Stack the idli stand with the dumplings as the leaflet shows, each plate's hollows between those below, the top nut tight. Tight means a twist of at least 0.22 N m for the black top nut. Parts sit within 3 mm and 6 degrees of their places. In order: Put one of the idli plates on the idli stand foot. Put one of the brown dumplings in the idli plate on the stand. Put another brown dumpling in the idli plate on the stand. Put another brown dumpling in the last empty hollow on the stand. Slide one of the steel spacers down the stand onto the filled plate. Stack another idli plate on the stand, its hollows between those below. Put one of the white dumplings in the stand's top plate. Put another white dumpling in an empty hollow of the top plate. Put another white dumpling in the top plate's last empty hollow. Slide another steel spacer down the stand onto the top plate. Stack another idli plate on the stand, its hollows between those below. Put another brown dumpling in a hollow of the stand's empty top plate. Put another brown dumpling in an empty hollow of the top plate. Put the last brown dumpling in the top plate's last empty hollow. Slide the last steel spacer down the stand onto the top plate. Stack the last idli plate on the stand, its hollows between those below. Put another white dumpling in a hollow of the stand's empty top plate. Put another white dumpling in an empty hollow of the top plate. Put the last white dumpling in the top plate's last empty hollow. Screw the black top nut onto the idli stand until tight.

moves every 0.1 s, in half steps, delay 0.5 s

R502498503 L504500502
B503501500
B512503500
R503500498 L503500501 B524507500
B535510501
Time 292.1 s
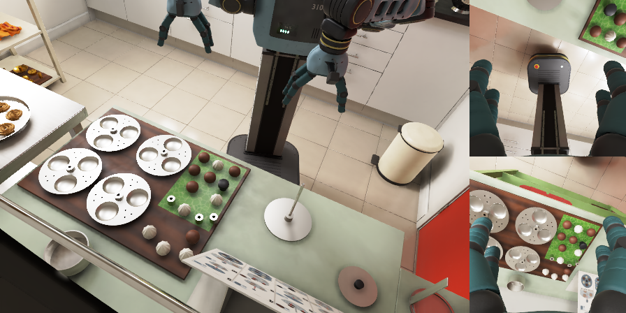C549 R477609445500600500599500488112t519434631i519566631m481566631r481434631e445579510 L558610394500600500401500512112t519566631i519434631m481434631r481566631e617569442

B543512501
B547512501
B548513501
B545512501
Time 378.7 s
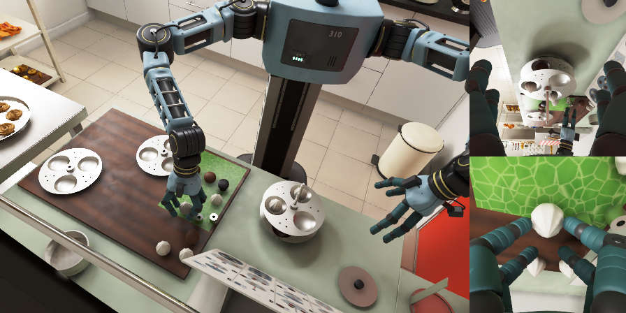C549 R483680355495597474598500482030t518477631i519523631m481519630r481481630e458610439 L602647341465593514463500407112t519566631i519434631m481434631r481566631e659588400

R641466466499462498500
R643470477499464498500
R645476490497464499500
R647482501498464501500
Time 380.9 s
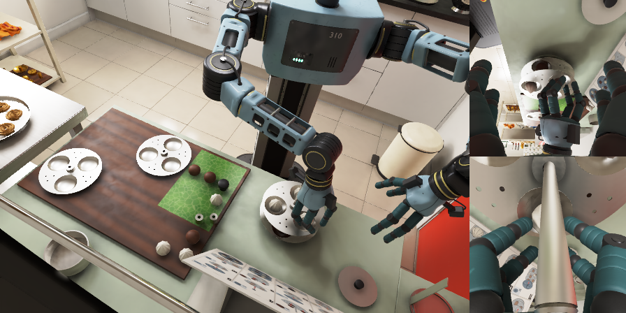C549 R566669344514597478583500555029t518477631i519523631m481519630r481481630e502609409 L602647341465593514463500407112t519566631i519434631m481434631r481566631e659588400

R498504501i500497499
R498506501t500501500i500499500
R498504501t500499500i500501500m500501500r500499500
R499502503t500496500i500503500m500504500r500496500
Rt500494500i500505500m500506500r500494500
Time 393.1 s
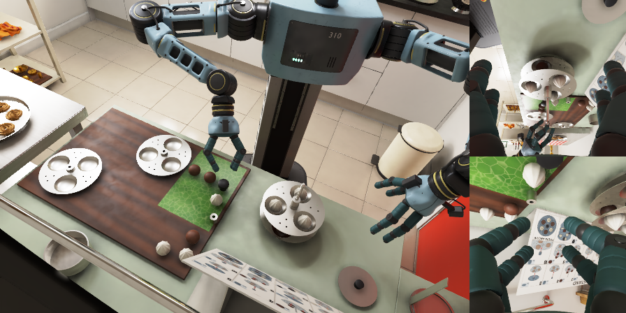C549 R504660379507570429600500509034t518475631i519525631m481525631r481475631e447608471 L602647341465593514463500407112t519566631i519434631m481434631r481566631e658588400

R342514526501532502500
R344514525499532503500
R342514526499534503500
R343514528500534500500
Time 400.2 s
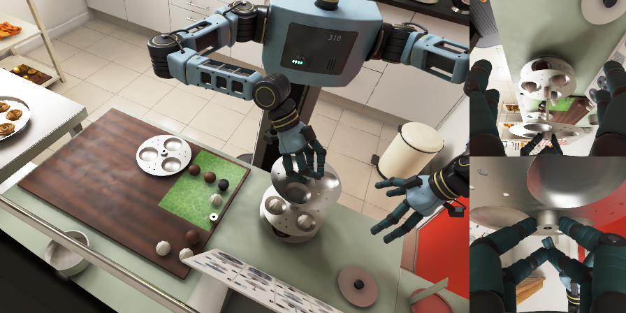C549 R559637357554571454565500576017t518483630i519517630m481505627r481495627e467609427 L602647341465593514463500407112t519566631i519434631m481434631r481566631e659589400

R498498504
hold
R498498504
hold
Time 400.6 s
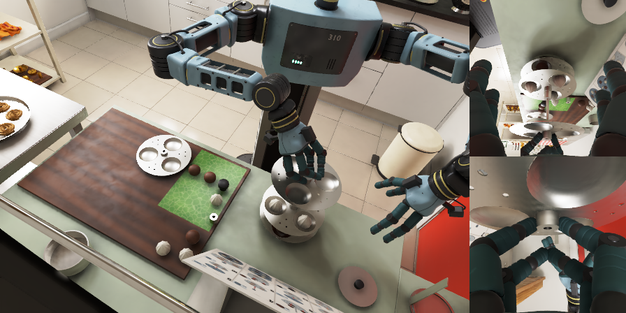C549 R559638357554570454565500576017t518483630i519517630m481505627r481495627e468609427 L602647341465593514463500407112t519566631i519434631m481434631r481566631e658589400

hold
R497506502
R497514502
R497522502500498500500t500517493i500471484
R499522503
R499516503
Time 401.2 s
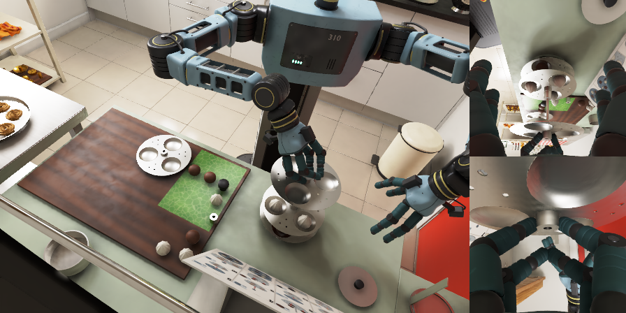C549 R559638357554570454565500576017t518483630i519517630m481505627r481495627e467609427 L602647341465593514463500407112t519566631i519434631m481434631r481566631e658589400

hold
R499500503
hold
hold
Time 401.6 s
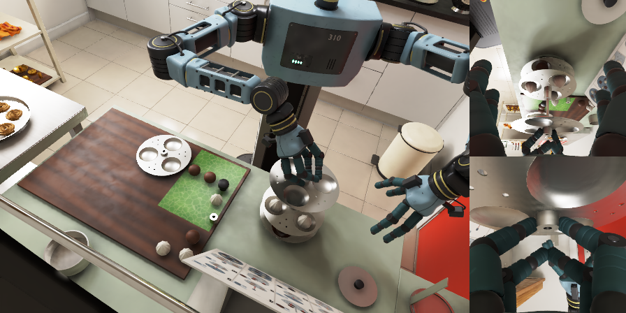C549 R559641357554570454564500577017t518483630i519517630m481505627r481495627e467611427 L602647341465593514463500407112t519566631i519434631m481434631r481566631e658589400

R499522503
R499546503
R499568503
R499572503
R499558503
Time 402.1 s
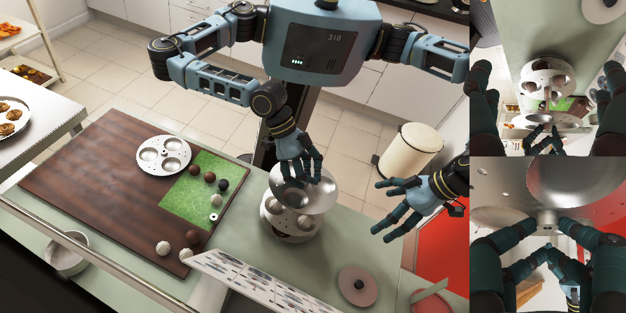C549 R559642357554570454564500577017t518483630i519517630m481505627r481495627e467611427 L602647341465593514463500407112t519566631i519434631m481434631r481566631e658589400

R499540503t500513495i500477489m500487493r500513493
R499520503t500504499i500492497m500496498r500504498
R499510503t500499500i500501500m500501500r500499500
Rt500497500i500503500m500503500r500497500
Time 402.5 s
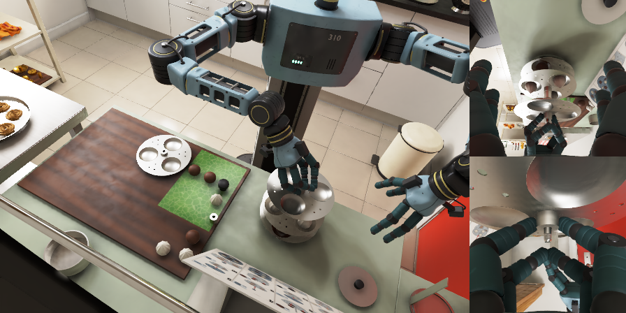C549 R559651357554570455564500577017t518483630i519517630m481505627r481495627e467614428 L602647341465593514463500407112t519566631i519434631m481434631r481566631e658589400

Rt500495500i500505500m500505500r500495500
Rt500492500i500507500m500513502r500487502
Ri500507500m500514503r500486503
Rt500498501i500505501m500513503r500487503
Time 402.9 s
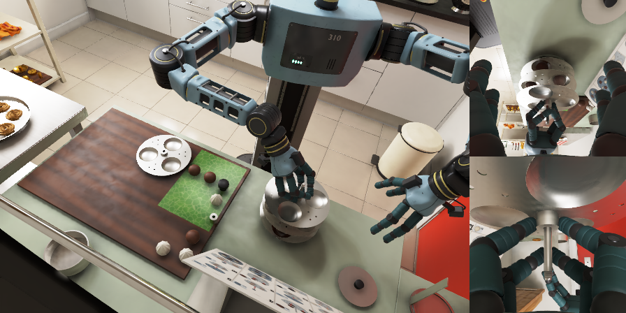C549 R559658357555570454564500577019t518482630i519517630m481506627r481494627e467618428 L602647341465593514463500407112t519566631i519434631m481434631r481566631e658589400

R498496504i500504501m500508502r500492502
R484482516i500503501
R467470529t500495500i500507501m500508501r500492501
R436472545500496500500t500495500i500504500
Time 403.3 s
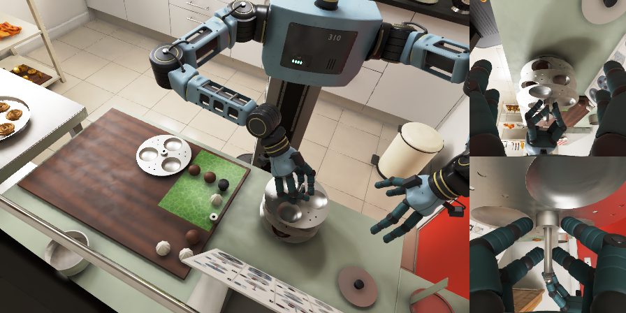C549 R559658357554570454564500577030t518476630i519523630m481513628r481487628e467618428 L602647341465593514463500407112t519566631i519434631m481434631r481566631e658589400

R412486556502492499500e438480580
R397506559502488499500
R393520559500488500500
R393532556501488502500
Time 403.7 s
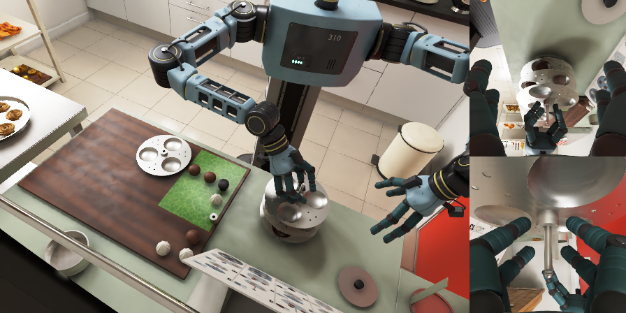C549 R557657358554570454564500577036t518475631i519527631m481523630r481477630e467618429 L602647341465593514463500407112t519566631i519434631m481434631r481566631e658589400

R392536555501488502500
R394536554501488502500i500499500
R393536556500488500500
R393536556500488500500
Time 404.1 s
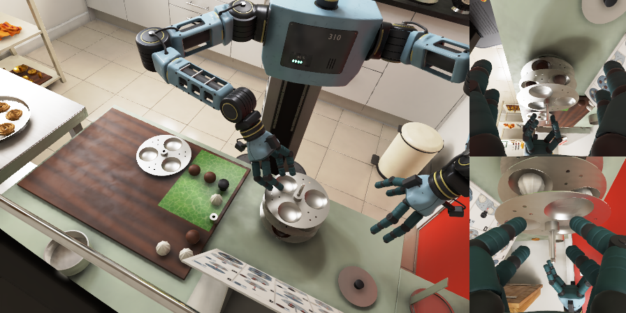C549 R542655367557570457561500580044t518470631i519531631m481529631r481471631e457614442 L602647341465593514463500407112t519566631i519434631m481434631r481566631e658589400

R392538555502488499500
R392536555503488501500
R397536554501488502500
R410530548500490500500
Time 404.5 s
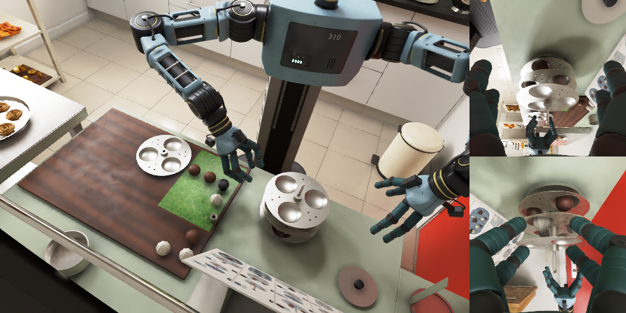C549 R523661377559570461555501584044t518470631i519530631m481530631r481470631e449613460 L602647341465593514463500407112t519566631i519434631m481434631r481566631e658589400

R429524538500492500500
R456514524
hold
hold
